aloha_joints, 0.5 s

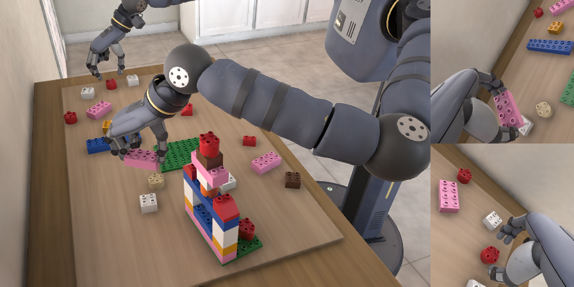R joints 77 31 -77 61 66 -54 18, 734 -200 59, 0 0 -100, 97 25 0, 44, tips 15 17 124, 24 76 125, 6 76 125, -10 40 66, -22 39 60. L joints 70 52 -59 88 72 -67 9, 634 283 130, 0 0 -100, -92 39 1, 57, tips 15 -10 125, 24 -82 125, 7 -82 125, -10 -43 56, -22 -41 51. Torso joints 623. Base. Camera 587 833 576, -13 -78 -62, -99 16 1
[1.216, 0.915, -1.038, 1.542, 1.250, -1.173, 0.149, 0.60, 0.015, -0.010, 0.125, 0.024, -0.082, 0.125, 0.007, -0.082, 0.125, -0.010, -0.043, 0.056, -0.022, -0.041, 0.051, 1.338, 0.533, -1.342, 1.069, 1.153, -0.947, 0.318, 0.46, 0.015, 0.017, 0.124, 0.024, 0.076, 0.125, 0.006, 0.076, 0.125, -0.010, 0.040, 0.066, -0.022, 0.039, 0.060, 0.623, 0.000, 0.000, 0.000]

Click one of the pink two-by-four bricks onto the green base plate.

[1.176, 0.845, -1.100, 1.808, 0.874, -1.352, 0.842, 0.44, 0.018, -0.050, 0.115, 0.023, -0.061, 0.121, 0.005, -0.062, 0.119, -0.010, -0.043, 0.055, -0.021, -0.041, 0.051, 1.338, 0.533, -1.342, 1.069, 1.153, -0.947, 0.318, 0.45, 0.015, 0.018, 0.124, 0.024, 0.076, 0.125, 0.006, 0.076, 0.125, -0.011, 0.040, 0.066, -0.021, 0.039, 0.059, 0.623, 0.000, 0.000, 0.000]
